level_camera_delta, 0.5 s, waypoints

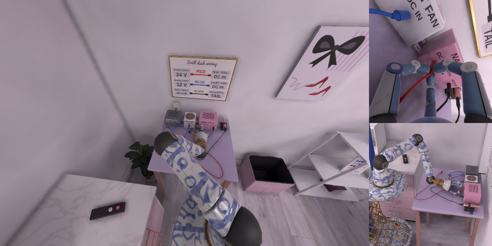R 130 709 628, 13 24 96, 87 -50 0, 7, tips 0 -10 132, 13 7 132, -9 6 132. Base. Head 4 46. Camera 744, 0 72 70, 100 0 0

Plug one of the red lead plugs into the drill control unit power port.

R502497513500500500493t500503498i495498498m505497497
